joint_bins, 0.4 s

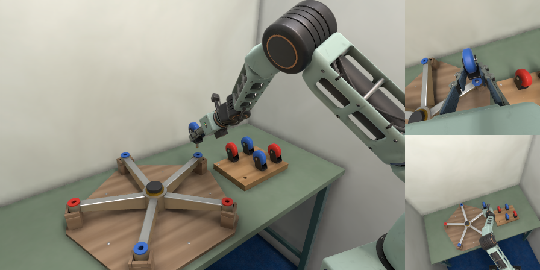R joints -44 48 -37 100 128 21 71, 720 205 181, 72 21 -66, 28 -96 1, 33. Torso joints 354. Base. Camera -143 488 647, 84 -29 -46, -32 -95 1

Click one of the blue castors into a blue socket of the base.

122 134 122 133 143 136 119 0 128 128 128 128
